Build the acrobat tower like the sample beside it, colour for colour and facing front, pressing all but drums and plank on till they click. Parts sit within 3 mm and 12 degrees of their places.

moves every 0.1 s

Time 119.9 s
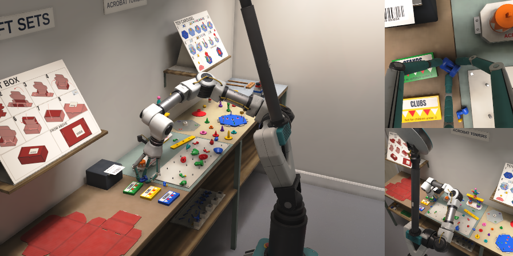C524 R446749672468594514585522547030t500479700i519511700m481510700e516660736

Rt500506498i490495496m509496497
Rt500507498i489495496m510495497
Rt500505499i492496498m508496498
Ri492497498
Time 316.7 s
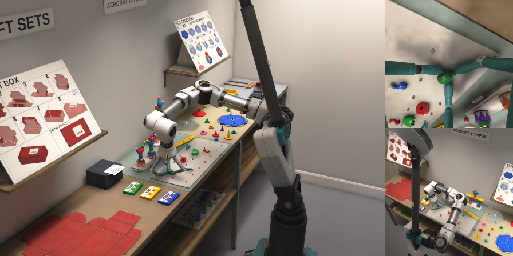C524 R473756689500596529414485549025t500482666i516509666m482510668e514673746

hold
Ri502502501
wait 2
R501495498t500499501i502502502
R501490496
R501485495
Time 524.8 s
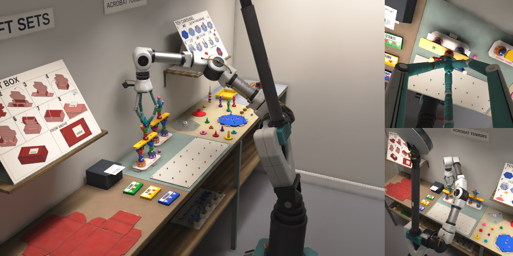C524 R446697716500600500554500584016t500487699i511507699m486507700e528643747

hold
hold
hold
Rt500503499i496498498m505498498
Rt500499500i499500500m500499500
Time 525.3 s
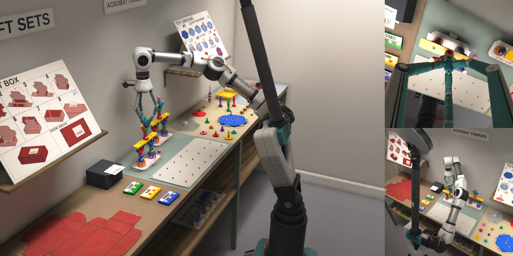C524 R446697716500600500553499584016t500486699i512508699m485508700e528643747

Ri501500500m499500500
Rt500498500i501501500m499501500
Rt500498500i502501500m499501500
Rt500497500i502501500m498502500
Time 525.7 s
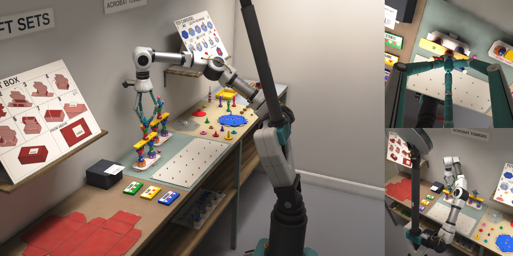C524 R446697716500600500554500584021t500484700i513509699m484508700e528643747

Rt500497500i503501500
Rm500501500
hold
Rt500499500i501500500
R501496498
R501492498
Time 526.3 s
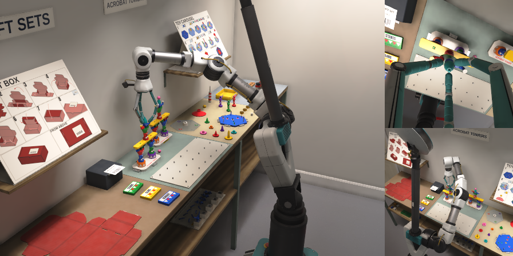C524 R446697716500600500554500584026t500480700i516510699m483510700e528643747

R501486498
R501483499
R501479499t500501500m501499500
R501476499
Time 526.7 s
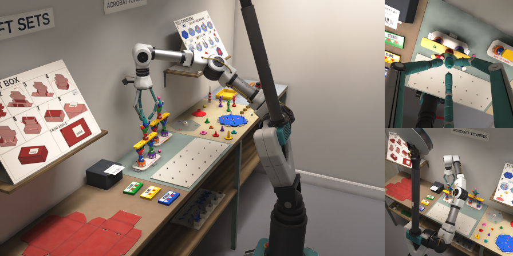C524 R446692716500600500553500585026t500481700i516510699m483509700e528642745

R502468501500502500500
R504459504500504500500
R507455511500509500500
R511457520500515500500i499500500
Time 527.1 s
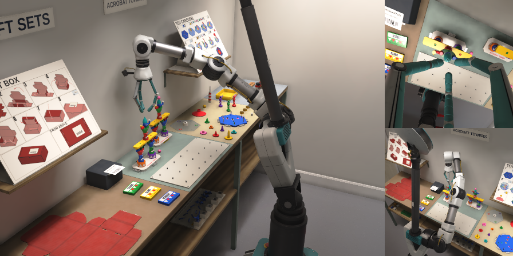C524 R446682718500600500556500583025t500481700i516510699m484509700e528640740

R515468527500520500500
R517481532500524500500e515489518
R518495534500525500500e519490529
R518508534500525500500
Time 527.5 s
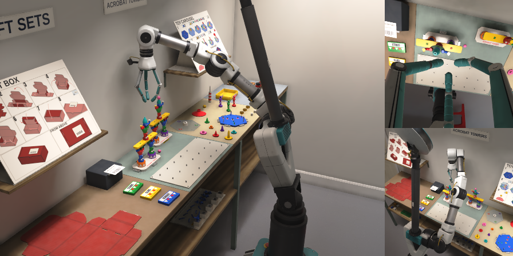C524 R451674727500600500573500568024t500481700i516510699m484509700e532636744

R517522534500525500500
R517538533500524500500
R516551529500522500500
R514561524500518500500
